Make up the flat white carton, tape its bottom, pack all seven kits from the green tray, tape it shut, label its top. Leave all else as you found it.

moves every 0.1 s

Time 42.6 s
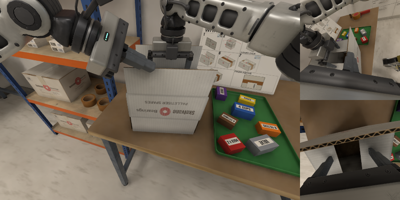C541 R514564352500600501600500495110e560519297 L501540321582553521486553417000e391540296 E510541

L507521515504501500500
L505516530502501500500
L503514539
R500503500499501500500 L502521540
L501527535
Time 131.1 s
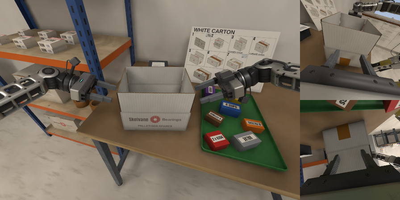C541 R543579346412547502498500400065e608534276 L464579348595531498498501400063e385560281 E508541

R503453491 L500453494
R503454491 L499451495
R503453491 L500452494
R503453491 L500452494
R503453491 L500453494
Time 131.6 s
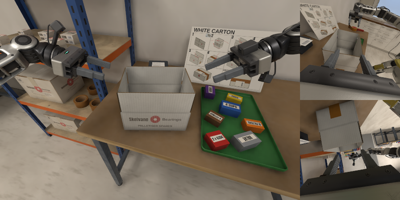C541 R545551341412547502498500400065e612522270 L464550345595531498498500400063e382549282 E508541

R503454492 L500453494
R503454492 L500452494
R503453491e499479492 L500452494
R502453491 L499452495
R502454491 L500453495
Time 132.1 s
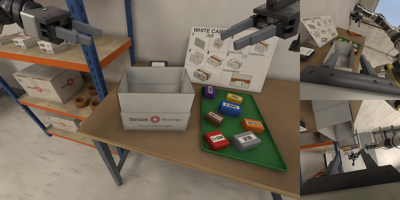C541 R547525336412547502498500400065e612512266 L463524341595531498498501400063e383542286 E508541

R503457492 L500456495
R502473495 L500473496
R500491499 L500491498
hold
hold
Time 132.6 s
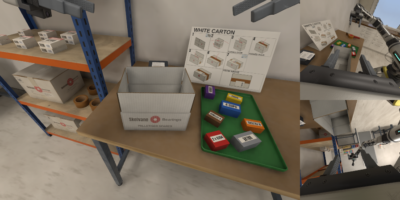C541 R547513334412547502498500400065e610508265 L464512340595531498498500400063e386538289 E508541

B501500501
B510500509
B524500521
B535501530
R499502503 B536501530
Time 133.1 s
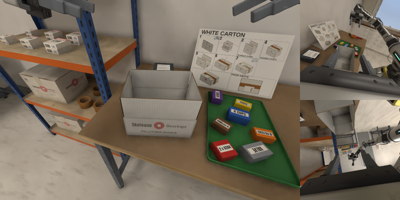C541 R547513334411546502498500400065e610508265 L464512340595531498498501400063e385538289 E508541

R499500500 L499500500 B525501522
L500499498
hold
hold
R501500500
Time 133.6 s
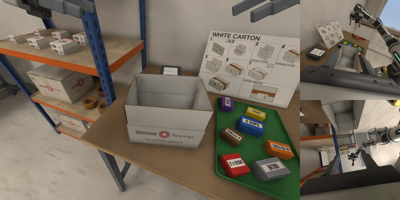C541 R547513334411546502498500400065e610508265 L464512340595531498498501400063e385538289 E508541

hold
hold
hold
E486500
E459500
E428500
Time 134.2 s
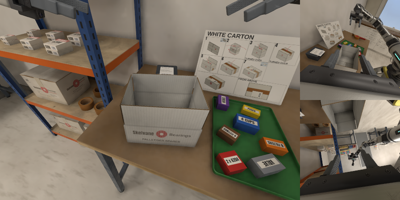C541 R544513335411546499501500400065e609508268 L460512339595531501501501400063e384538286 E507541

E408500
E408500
E430500
hold
hold
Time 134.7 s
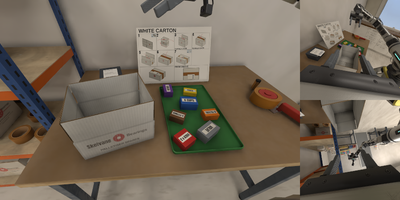C541 R497513345420546463542500409065e584508311 L419512314586531540542501409063e371538234 E482541

hold
hold
hold
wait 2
R511512501502500493500
R522523502505500486497
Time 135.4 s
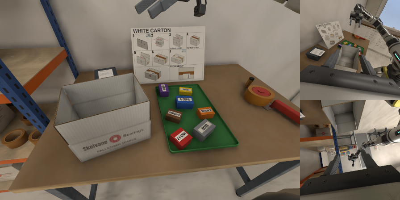C541 R495515345423550461545499411065e582508314 L417512311585531543545501411063e372538230 E480541

R526526503506501484500
R526526503506501483500
R525526503506501483500
R525526503506501483500
R526526503506501483500
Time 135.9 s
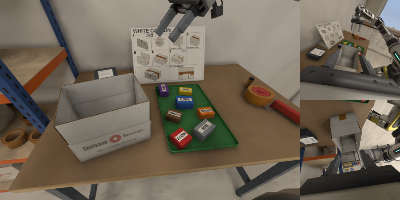C541 R509529347442575469543496410062e586506310 L417512311585531543545501411063e371538230 E480541

R526527503506501482497
R526527503507502483500
R526527502507502483497
R526527502506502483500
R525528502506501483500e505497495
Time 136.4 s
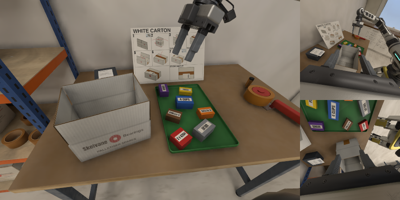C541 R522543348466592479538494408058e590506308 L417512311585531543545501411063e371538230 E480541

R526529501506502483500e505497495
R526529501506502483500
R526529501506502483500
R525530500507502483497
R525531500507502483500e505508500
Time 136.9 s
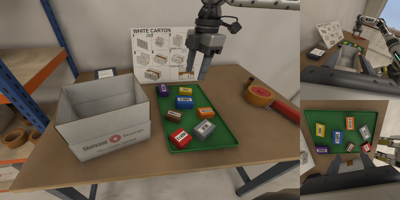C541 R536559348496599491533493406058e593506305 L417512311585531543545501411063e371538230 E480541

R526530500506503484500e505511501
R526530500506503484500e504511502
R525530499507502483500e503514504
R525531499507502483500
R525530500507502484500
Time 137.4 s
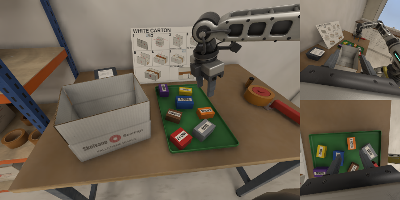C541 R551577348530595504526496404055e595512307 L417512311585531543545501411063e371538230 E480541

R524528499507502485500e500514505
R521526499507502486500e499514506
R514517500505502491500
R506507500502501496500
hold
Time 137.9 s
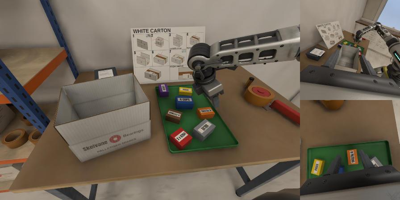C541 R560588348548587512523500403055e594517309 L417512311585531543545501411063e371538230 E480541

hold
hold
R500523499500504500500e497516506
R499544498500507499500e494528511
R500545498499505499500e493526510
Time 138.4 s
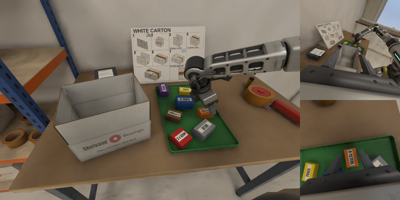C541 R560600347550586508516500401055e593523311 L417512311585531543545500411063e371538229 E480541

R499531499500502500500e495517506
R500516500
hold
hold
R500500499500500501488
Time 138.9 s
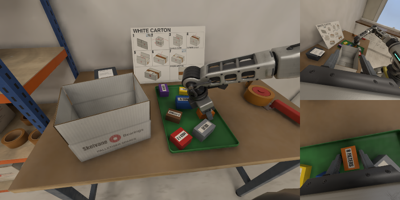C541 R560606347550586508515500401055e591528313 L417512311585531543545501411063e371538230 E480541

hold
R500500500500500500500
hold
R500500500500500500488
R500500500
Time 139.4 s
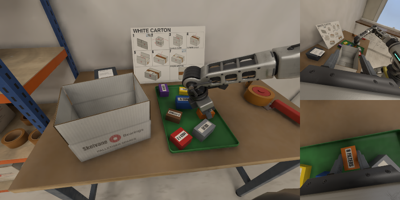C541 R560606347549587508515500401040e592528313 L417512311585531543545501411063e371538230 E480541

hold
R500499500
R500495500
R500479500
R500461500
R499452500
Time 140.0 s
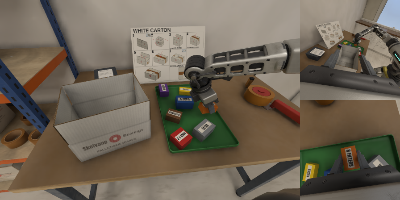C541 R560594347549587508516500401040e594525311 L417512311585531543545501411063e371538230 E480541

R500454500
R500472500e500487497
R500490500e498493500
hold
hold
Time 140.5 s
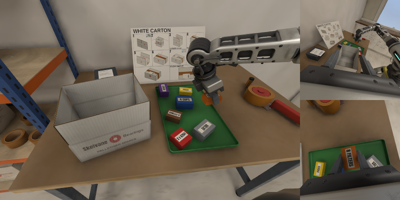C541 R560585347549587507515500401040e595521309 L417512311585531543545501411063e371538230 E480541

R485484499500501499500
R469468497500502498500
R460463497e468476514
R458468496e464470511
R457471495e460467507
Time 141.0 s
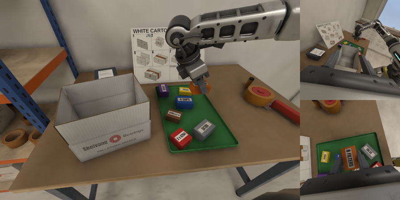C541 R542569345551586507514499401040e582511315 L417512311585531543545501411063e371538230 E480541

R455472495e457467504
R454474494500499500500e456471502
R453477493500498500500e455474499
R452481493500497500500e454479497
R451484493500497500500e452481494
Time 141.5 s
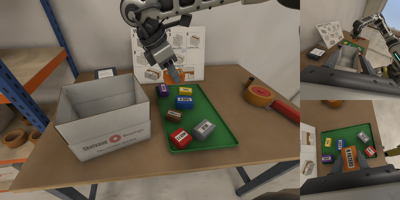C541 R517557342551585508517499401040e558496315 L417512311585531543545501411063e371538230 E480541

R450487492500496500500e452485492
R449491492500495501500e454493493
R449497491500494501500
R450505491500493501500
R456518492500490501500
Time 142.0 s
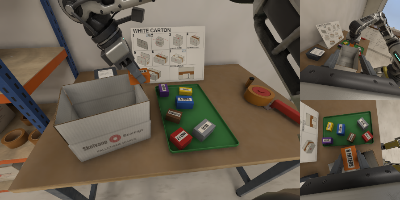C541 R489556338549586513527499404040e533494312 L417512311585531543545501411063e372538230 E480541

R465530493500488502500
R481539496500492501500
R494543499
R500545500
R500545500
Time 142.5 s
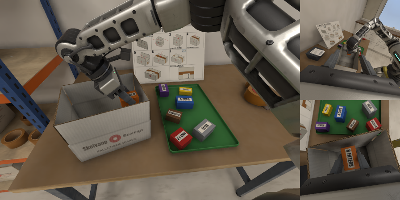C541 R482578336547586518536499407040e523504315 L417512311585531543545501411063e371538230 E480541

R500545500e497527510
R500544500e495527508
R500542500
R500538500
R500531500
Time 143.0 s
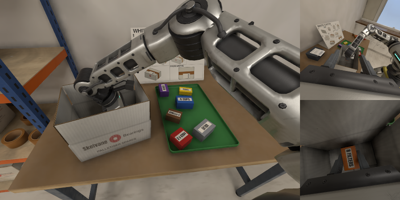C541 R482600336547586518536499407040e519517318 L417512311585531543545501411063e371538230 E480541

R500523499500499501510
R500512500500499501503
R500503500500500500513
hold
hold
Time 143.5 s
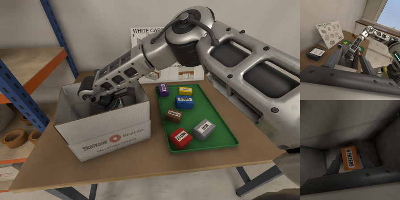C541 R482605336547586518537500407054e518521318 L417512311585531543545501411063e371538230 E480541

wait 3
R500499500
R500495500
R500482500
R500467500
R500458500
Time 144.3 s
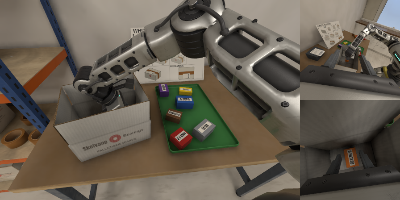C541 R482595336547587518537500407054e520516318 L417512311585531543545501411063e371538230 E480541

R500455500
R500454501
R500453500
R500453500
R501455500499499500500
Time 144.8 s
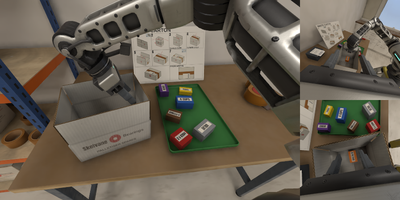C541 R482569336547587518537500407054e525503315 L417512311585531543545501411063e371538230 E480541

R502465500496494500500
R503475500493488501503
R505481499491485501500
R508482498491484501504
R511484498491484502500
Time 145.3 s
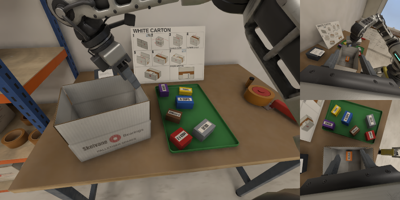C541 R485557336540590516558488420061e532497314 L417512311585531543545501411063e371538230 E480541

R514486498491484502504
R516489497491484501500
R517491497492484501504
R519493497492484502500
R522495496492484502504
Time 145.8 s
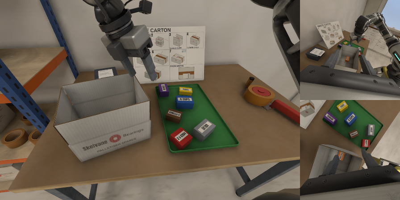C541 R493552334533593513578480441069e546495316 L417512311585531543545501411063e372538230 E480541

R523498496492484502500
R524501496493484502505
R525504496493483502500
R526507496493483502504e534506498
R527510495493484503500
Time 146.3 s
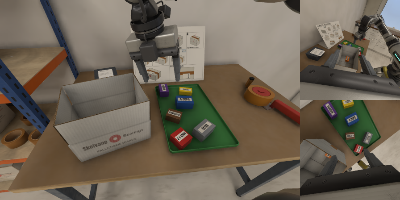C541 R508553332525596509594478475082e564498316 L417512311585531543545501411063e371538230 E480541

R528512495493484503504
R528515495493483502500
R528517495494483502504
R528519495494483503500
R529522495494483503500
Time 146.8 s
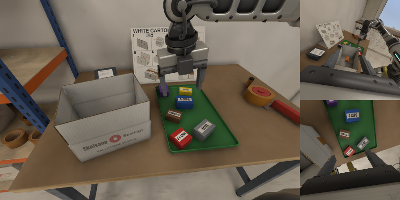C541 R524563329517598504598483509090e583507313 L417512311585531543545501411063e371538230 E480541

R529524495495483503500
R528525495495483504500
R527527495495483504500
R527528495495483504500
R526528496496483504500
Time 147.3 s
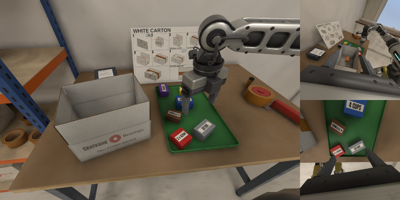C541 R539577326509600499591492541090e601520304 L417512311585531543545501411063e371538230 E480541

R525528496496483504500
R524527495496484503500
R521524496497486503500
R514516498498491502500
R506507499499496501500
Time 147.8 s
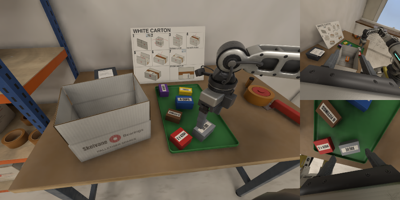C541 R549589324504600496579500561090e611529294 L417512311585531543545501411063e371538230 E480541

R502502500
hold
hold
hold
R499522500501500500500
R499543499501500501500
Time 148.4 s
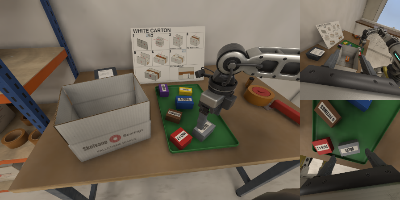C541 R549593324504600496579500562090e611530294 L417512311585531543545501411063e371538230 E480541

R500544499e497505504
R500532500e495500506
R499516500e497501504
hold
hold
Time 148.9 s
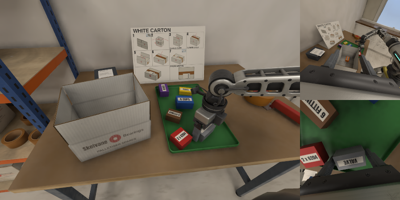C541 R549607324503600496579500562090e610532296 L417512311585531543545500411063e371538230 E480541

R500500500500500500488
hold
hold
hold
R500499500500500500488
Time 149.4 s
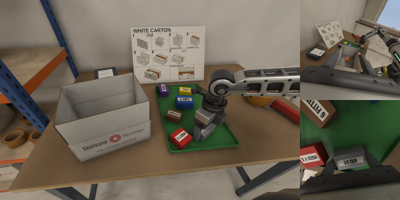C541 R549607324503600496579500562078e610532296 L417512311585531543545501411063e371538230 E480541

hold
hold
hold
R500495501
R500479501
R500461500
